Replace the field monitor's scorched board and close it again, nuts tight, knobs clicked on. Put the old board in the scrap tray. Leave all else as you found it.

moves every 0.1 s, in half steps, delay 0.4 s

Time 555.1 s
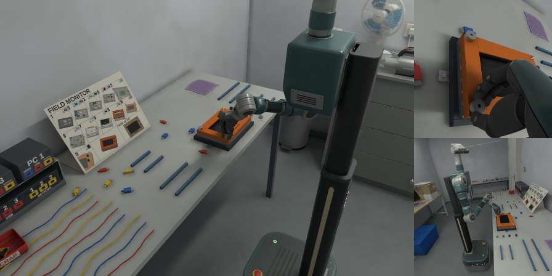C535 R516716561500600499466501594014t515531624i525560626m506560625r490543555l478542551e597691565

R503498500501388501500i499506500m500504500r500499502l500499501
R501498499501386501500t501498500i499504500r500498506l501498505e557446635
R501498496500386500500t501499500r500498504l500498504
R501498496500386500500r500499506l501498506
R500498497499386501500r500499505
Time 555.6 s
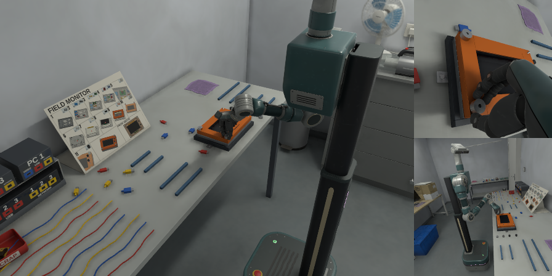C535 R516716561501600500432500573022t514527625i525565626m506565626r490543556l478542551e608688573

R500498497499388501500r500499505l501500504
R499498499499392499500r500500502l500500502
R497498500500396500500r500500501
R497498500499398501500
R500498497497398500500e422434545
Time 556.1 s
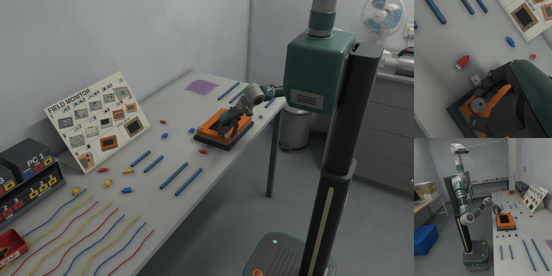C535 R516716561500600502401500489025t515527625i524567626m506567626r490540564l479539558e612668605

R500498497499396499500
R497498500500392500500
R497498494500388500500
R497496494500386500500e397496478
R498498496500384500500
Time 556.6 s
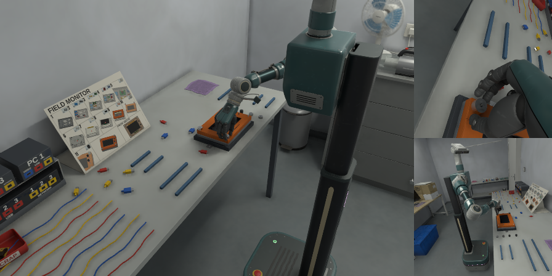C535 R515716561499600501459501409025t515527625i524567626m506567626r490540566l478539559e594652619

R500498497501384499500
R500498497501386499500
R498498496501386499500t500505500i500493500m500495500e409484459
R500498494503386500500
R500498497504410498500t500505500i500492499m500494500
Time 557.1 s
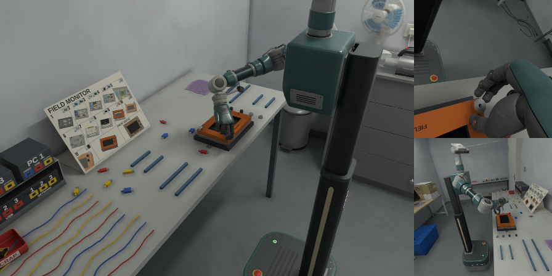C535 R515715561498600499547500412025t515527625i524567626m506567626r490540566l478539559e570651613

R500498497504454498500t500501500i500496499m500494500
Ri500498499m500494500
R499498499500498500500t500505499i499496499m500498499
Rt500512496i499494498m500497497r500500498l501501498
Rt501516495i498492498m500495496r500500497
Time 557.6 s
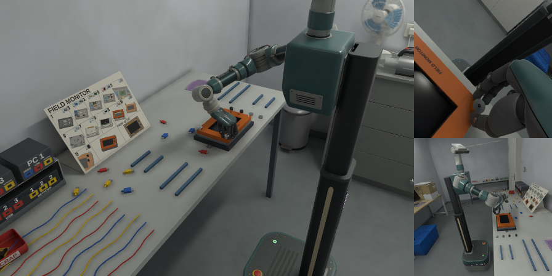C535 R515715560500600499599500483016t515530625i524561626m506561626r490540566l478539559e553648604

R501500499501524501500t501513496r500500497l501500497
R503500500501568501500m500493497r500500497l500500498
R503500500500600500500r500500497l500500498e562512536
R503500500499612499500t502513496r500500497l500500498
R503500500500614500500t503515496i499491497m499492497r500500497l501501498
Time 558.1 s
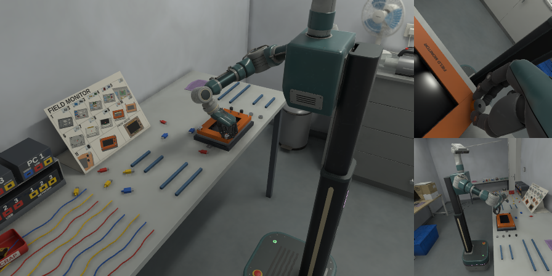C535 R515715560499600499598500479013t515533624i524560626m507561625r490540563l479540557e554648605

R503500500500614500500t503516495m499491496l501501498
R503500500500614500500t504517495i498490497m499490496r500501497l500501498e602500535
R503500500500614503500l500500498
R504500498500612503500l500501498
R504500498499610501500
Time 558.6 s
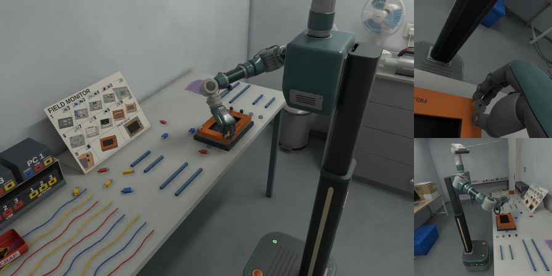C535 R515715561500600500547500412012t514533624i525559626m506561625r490540559l479540554e574652614

R503500497500606500500i498490496r499501499l500501499e589528490
R501500496500602500500e591562461
R501500496501602501500e582572445
R501500496501604501500t503517494r500502499
R501500496501606501500
